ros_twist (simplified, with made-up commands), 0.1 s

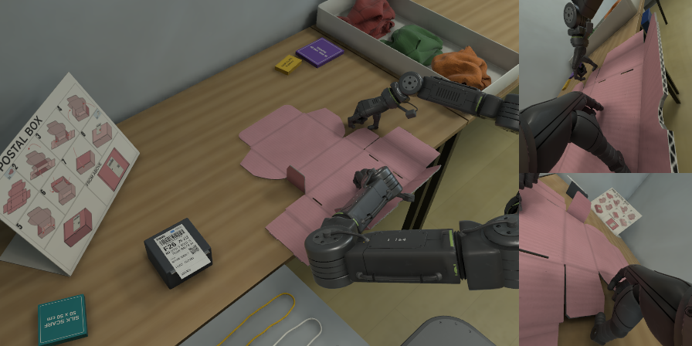R 657 -154 8, 12 16 -98, 57 80 20, 26, tips 12 13 90, 13 66 91, 5 37 62, -8 34 56, -17 33 50. L 472 28 11, 12 0 -99, -70 71 -8, 68, tips 12 18 99, 13 -89 104, 5 -36 62, -8 -33 56, -18 -33 50. Base. Camera -7 832 1076, 50 -44 -74, -65 -76 1

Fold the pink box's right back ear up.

right_twist: {linear: {x: -0.015, y: 0.042, z: 0.097}, angular: {x: 0.24, y: -0.08, z: 0.00}}
right_gripper: {position: 0.025}
right_thumb: {thumb_x: 0.000, thumb_y: 0.000, thumb_z: 0.000}
right_index: {index_x: 0.000, index_y: 0.000, index_z: 0.000}
right_middle: {middle_x: 0.000, middle_y: 0.000, middle_z: 0.000}
right_ring: {ring_x: 0.000, ring_y: 0.000, ring_z: 0.000}
right_little: {little_x: 0.000, little_y: 0.000, little_z: 0.000}
left_twist: {linear: {x: 0.007, y: -0.001, z: -0.013}, angular: {x: -0.01, y: 0.50, z: 0.01}}
left_gripper: {position: 0.065}
left_thumb: {thumb_x: 0.000, thumb_y: 0.000, thumb_z: 0.000}
left_index: {index_x: 0.000, index_y: 0.000, index_z: 0.000}
left_middle: {middle_x: 0.000, middle_y: 0.000, middle_z: 0.000}
left_ring: {ring_x: 0.000, ring_y: 0.000, ring_z: 0.000}
left_little: {little_x: 0.000, little_y: 0.000, little_z: 0.000}
cmd_vel: {linear: {x: 0.000, y: 0.000}, angular: {z: 0.00}}
